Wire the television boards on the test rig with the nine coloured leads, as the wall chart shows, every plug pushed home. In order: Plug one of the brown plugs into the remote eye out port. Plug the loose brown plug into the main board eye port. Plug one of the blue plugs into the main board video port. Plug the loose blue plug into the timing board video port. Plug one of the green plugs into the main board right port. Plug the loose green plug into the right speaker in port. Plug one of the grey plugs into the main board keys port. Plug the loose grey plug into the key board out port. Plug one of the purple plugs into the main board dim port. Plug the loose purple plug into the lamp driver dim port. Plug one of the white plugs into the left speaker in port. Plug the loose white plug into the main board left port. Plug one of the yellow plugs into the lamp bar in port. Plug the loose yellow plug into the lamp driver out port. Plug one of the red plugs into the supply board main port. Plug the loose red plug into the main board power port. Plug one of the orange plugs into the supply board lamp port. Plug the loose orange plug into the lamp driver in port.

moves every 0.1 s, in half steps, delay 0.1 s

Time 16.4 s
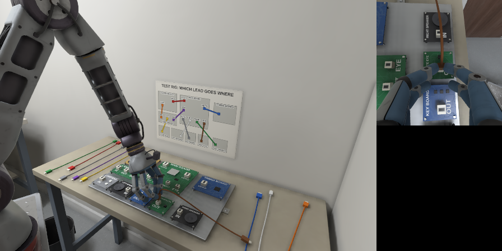C520 R476623400540587471451493413006t519493645i518515647m482525647r482475647e421484384

R500508500507502513500
R499510501507502513500
R499512501507500513500
R497512500509500513500
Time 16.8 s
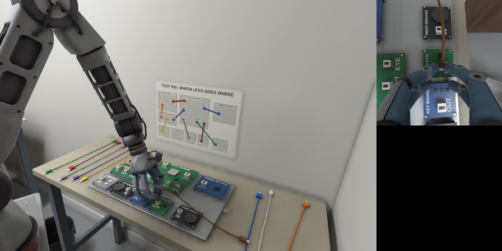C520 R476623400534590474451493413005t520494645i518515646m482525647r482475647e422484383

R497514500509502513500
R500516500508502514500
R500518500505500512500
R500516500504500507500
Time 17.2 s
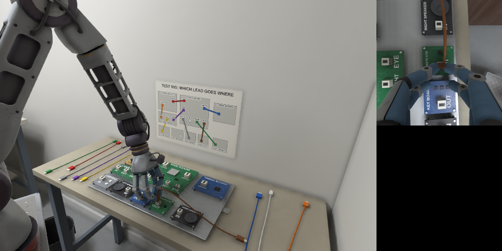C520 R476624400527594478451493413005t520494645i518515647m482525647r482475647e423484381

R500516500
R500518500503500503500
hold
R500514497
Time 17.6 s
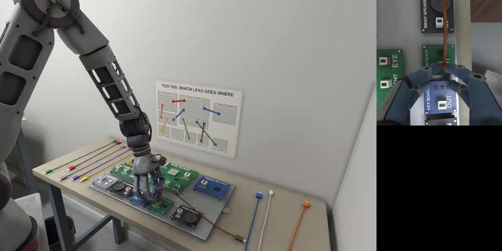C520 R476625400525595479451494413005t520495644i518516646m482525647r482475647e424484381

R500506497
R500500497
R500498497
hold
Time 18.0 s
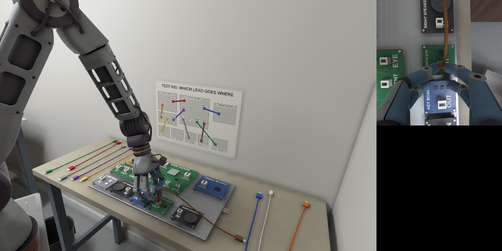C520 R476624400524595479451493413005t520494644i518516647m482525647r482475647e424484380

hold
Rt499526483i500457472
Rt500509496i500483494
Rt500499500i500500501
Rm500501500r500499500
Rt500500499i500500499m500502500r500498500
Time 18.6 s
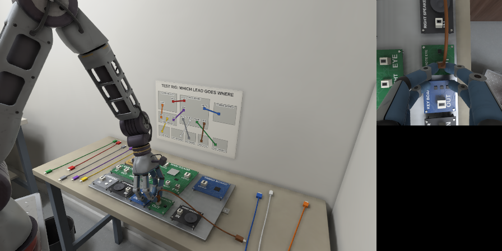C520 R476624400524595480451494413009t520492645i518517648m482525647r482475647e424483380

Rt500500499i500500499
R500502500t500499500i500501499m500503500r500497500
Rt500499500i500501499m500501500r500499500
R499498501m500499500r500501500
R496482504501504501500
R494462508504510502500m500497500r500503500
R497446511514526503500m500497500r500503500
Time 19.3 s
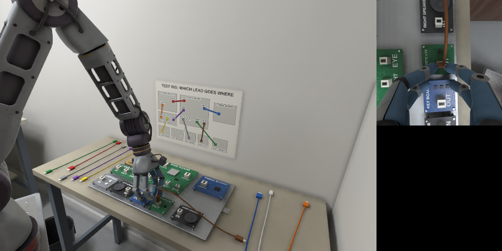C520 R475623400523595480450494413013t520490645i518519647m482526647r482474647e423483379

R504442510524546505500t499494501i500501500m500497500r500503500
R518446505535568506500t499492501m500497500r500503500
R531456498542580507500t499492501m500497500r500503500
R540470490546586506500m500497500r500503500
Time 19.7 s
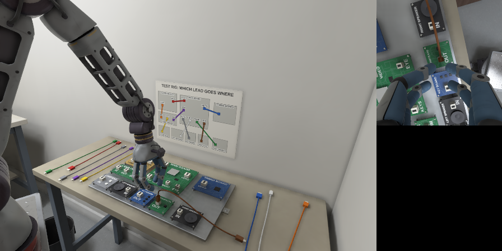C520 R476612402516598489427504431018t519486646i518519647m482523647r482477647e418478371

R547478484548588505500m500497500r500503500
R550486478547590503500
R553488475547590503500
R553492472544590500500
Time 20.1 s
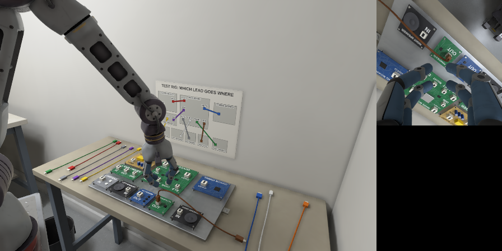C520 R485607400512598514402514488022t519481646i518519647m482520647r482480647e418477362

R558492468543592499500
R565490462537592493500
R578490455529588487500
R597488446510568472500
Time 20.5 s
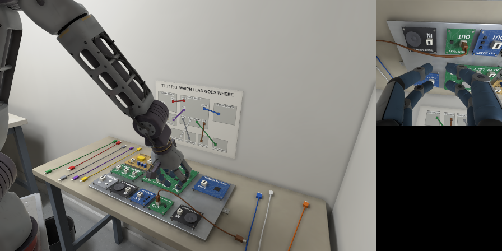C520 R497605394527591530415508552022t519481646i518519647m482519647r482481647e420477357

R610490439492552464500
R599488445494552470500
R582488457509562478500
R572490460523572481500
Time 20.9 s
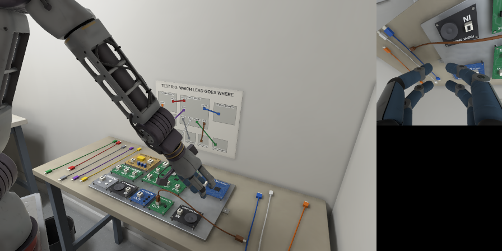C520 R518603382554583515447520583022t519481646i518519647m482519647r482481647e425478357

R575498458529580479500
R575512455529582481500
R571534459522576488500
R559552467513566496500
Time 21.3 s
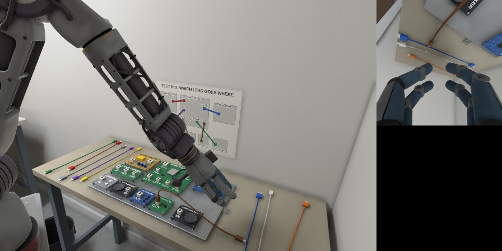C520 R533602373567574496499506600022t519481646i518519647m482519647r482481647e433482359

R543562476506552503500
R529558484503536506500
R520548490501524507500
R513530493501514504500
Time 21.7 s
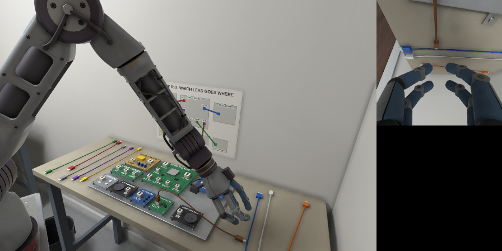C520 R543614367562575476536500593022t519481646i518519647m482519647r482481647e447492365

hold
hold
R500500500500500500500
hold
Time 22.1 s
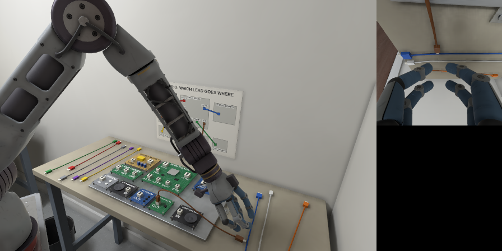C520 R544618366558576473542500591022t519481646i518519647m482519647r482481647e451495366

hold
R500510500500498500500
R500522500500494500500
R500534497500492500500
R500536497500492500500
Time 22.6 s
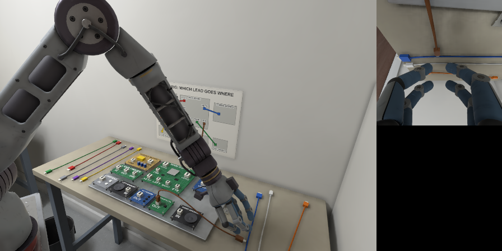C520 R544620366559577474540500592022t519481646i518519647m482519647r482481647e452496366

R500538497500494500500
R499536499500496500500
R499530499
R500518500
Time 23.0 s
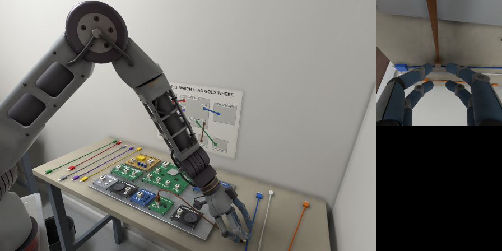C520 R544628366560577476537500593022t519481646i518519647m482519647r482481647e456499366

hold
R500502500
hold
hold
R501502499
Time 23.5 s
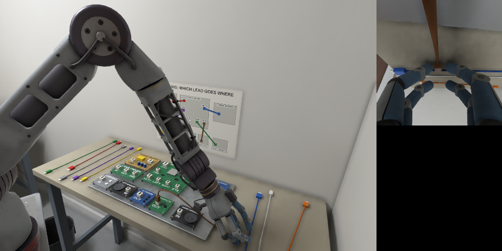C520 R544629366560576476537500593022t519481646i518519647m482519647r482481647e458501367

R503504497
R504504499
hold
R501502499
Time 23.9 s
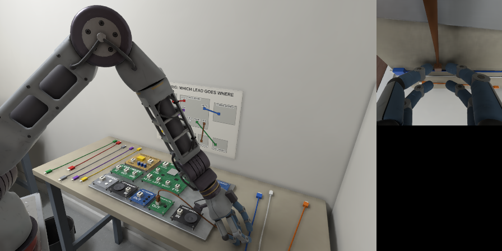C520 R545630365560576477537500593022t519481646i518519646m482519647r482481647e458501366

Rt500499501
Ri500501501
Rt500502501i500498501m500496500r500503500
Rt500504500i500496500m500495500r500505500
Rt500505500i500495500m500495500
Rt500506500i500495500m500495500r500505500
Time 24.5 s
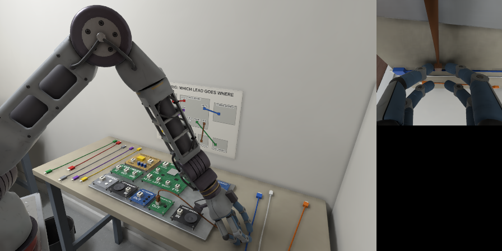C520 R545630365560577477537500593018t519484647i518518647m482516647r482484647e458501366

R500502500t500505500i500495500m500495500r500505500
Rt500505500i500495500m500495500r500505500
Rt500501500i500499500m500495500r500505500
Rm500495500r500505500
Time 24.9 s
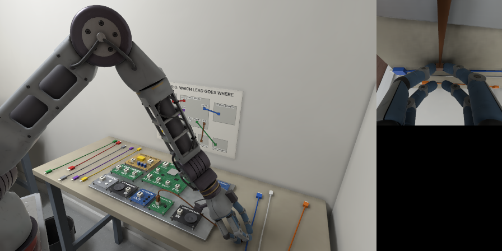C520 R545629365560576477537500593010t518488647i518514647m482511647r482489647e458501366

Rm500495500r500505500
Rt500502499i500498499m500499499r500501499
Rt500516493i500477490m500480489r500520489
Rt500529483i500460475m500463473r500537473
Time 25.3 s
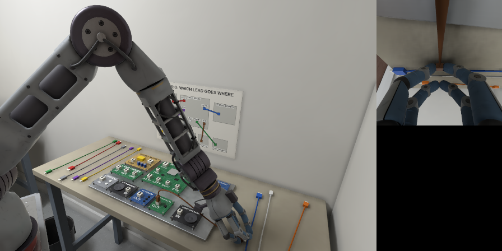C520 R545630365560576477537500593010t518488647i518514647m482507647r482493646e458501366

Rt500537473i500450460m500455459r500545459
Ri500452461m500456460r500544461
Rt500531480i500456469m500461469r500539469
Rt500525486i500463477m500468477r500532478
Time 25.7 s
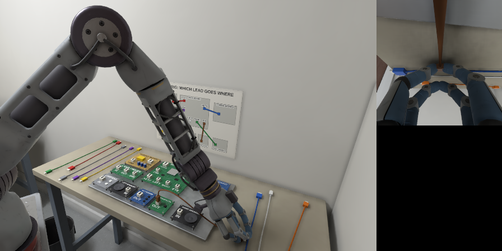C520 R545630365560576476537500593006t518491645i518513646m482504645r482495644e458501366

Rt500519491i500470484m500475485r500525485
Rt500522488i500466480m500471481r500529481
Rt500526484i500462475m500466476r500533476
Rt500532479i500456468m500461468r500539468
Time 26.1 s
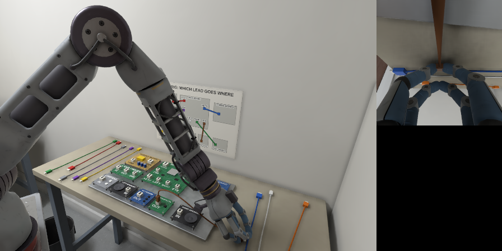C520 R545630365560577476537500593006t518490646i518512646m482505645r482495645e458501366

R500502500t500531480i500457469m500461469r500538470
R500504500t500525485i500464477m500468477r500532478
Rt500521489i500469483m500473483r500527484
Rt500525486i500464478m500469478r500531479
Rt500528483i500460474m500464474r500535474
